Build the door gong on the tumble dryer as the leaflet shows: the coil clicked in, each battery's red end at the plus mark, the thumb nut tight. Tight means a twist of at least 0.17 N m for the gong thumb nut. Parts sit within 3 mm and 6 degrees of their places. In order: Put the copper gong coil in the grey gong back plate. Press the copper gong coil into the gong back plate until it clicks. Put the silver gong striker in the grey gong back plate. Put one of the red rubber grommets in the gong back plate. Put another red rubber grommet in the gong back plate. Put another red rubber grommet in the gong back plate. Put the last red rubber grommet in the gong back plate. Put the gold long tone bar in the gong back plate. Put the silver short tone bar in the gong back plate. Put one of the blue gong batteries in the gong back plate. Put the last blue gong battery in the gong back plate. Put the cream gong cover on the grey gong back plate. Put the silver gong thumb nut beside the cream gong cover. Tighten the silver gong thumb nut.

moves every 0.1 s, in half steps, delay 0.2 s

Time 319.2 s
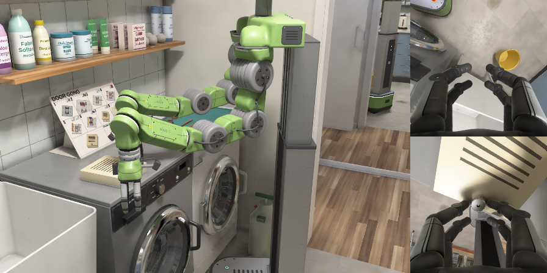C520 R433664630507600501484500599032t519476647i518524647m482524647r482477647e492612674 L445655533502600491514491401025t518520646i518480647m482480646r482520646e503617583

R497498510500430500500
R499498506500462500500
R500498504500486500500
hold
hold
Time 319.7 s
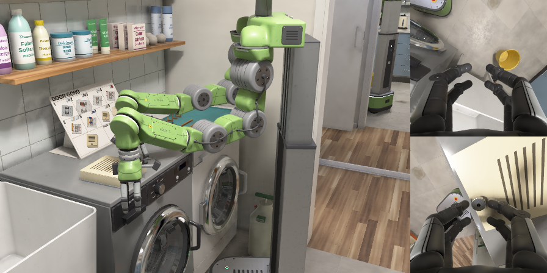C520 R431664633505600505427500569032t519476647i518524647m482524647r482477647e492607674 L445655533502600491514491401025t518520646i518480647m482480646r482520646e503617583

hold
Rt500505500i500495500m500495500r500505500
hold
Rt500505500i500495500m500495500r500505500
Ri500498500m500498500r500502500
Rt500505498i500494498m500494498r500506498
